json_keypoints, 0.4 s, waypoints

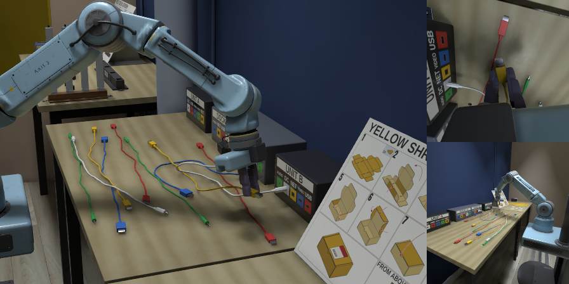R 628 -313 88, 11 -24 -96, -91 -41 0, 14. Base. Camera 126 -1444 608, 32 89 -32, 94 -34 0
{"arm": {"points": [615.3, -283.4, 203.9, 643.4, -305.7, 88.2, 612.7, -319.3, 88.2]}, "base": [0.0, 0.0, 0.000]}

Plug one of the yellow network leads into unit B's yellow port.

{"arm": {"points": [632.6, -259.6, 205.8, 665.7, -271.2, 90.2, 647.4, -292.0, 90.4]}}
